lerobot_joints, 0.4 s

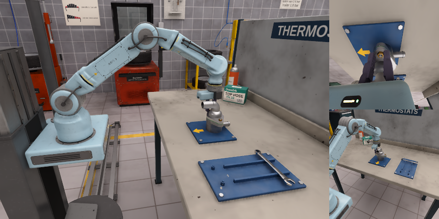R joints 4 48 0 71 -20 71 58, 687 -39 94, 0 0 -100, 99 15 0, 20. Torso joints 497. Base. Camera 312 -816 440, 17 90 -39, 98 -19 0
{"j1.pos": 3.8, "j2.pos": 48.0, "j3.pos": 0.3, "j4.pos": 71.5, "j5.pos": -19.6, "j6.pos": 71.1, "j7.pos": 58.1, "grip.pos": 28, "t1.pos": 497.2, "forward.pos": 0.0, "left.pos": 0.0, "turn_left.pos": 0.0}

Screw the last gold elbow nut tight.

{"j1.pos": 3.8, "j2.pos": 47.8, "j3.pos": 0.4, "j4.pos": 71.8, "j5.pos": -19.6, "j6.pos": 70.8, "j7.pos": 57.5, "grip.pos": 0, "t1.pos": 497.2, "forward.pos": 0.0, "left.pos": 0.0, "turn_left.pos": 0.0}
